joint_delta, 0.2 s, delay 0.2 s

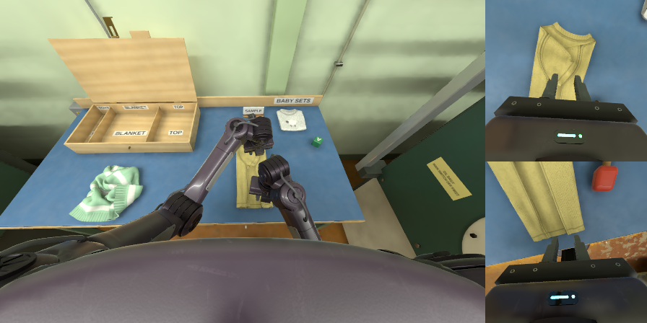R joints -12 2 -25 124 -6 -113 -140, 333 -78 81, -2 2 -100, -17 -99 -2, 30. L joints 31 -10 -30 75 -55 -93 -83, 543 -57 90, 30 1 -95, 18 -98 4, 32. Torso joints 767. Base. Head 0 57. Camera 124 0 665, 54 0 -84, 0 -100 0

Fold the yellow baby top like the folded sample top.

R498502502500506503513500 L464508499544616484402500 B500500500
